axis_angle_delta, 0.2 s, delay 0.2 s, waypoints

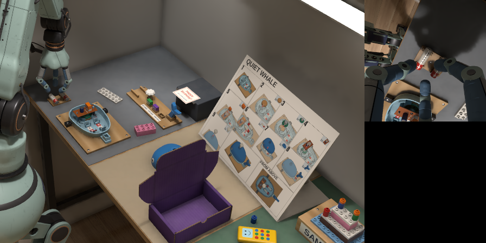R 226 254 61, -7 0 -100, 100 1 -7, 32, tips 0 -24 147, 21 12 147, -21 12 147. Base. Camera -413 -1255 1204, 49 62 -62, 81 -58 6

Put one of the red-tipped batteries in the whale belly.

position: 0.0 0.0 -3.2; rotation: -0.23 0.09 0.97 0.1; gripper: 3.3; thumb: 0.0 0.0 -0.1; index: 0.0 0.0 0.0; middle: 0.0 0.0 0.0
base: 0.0 0.0 0.0
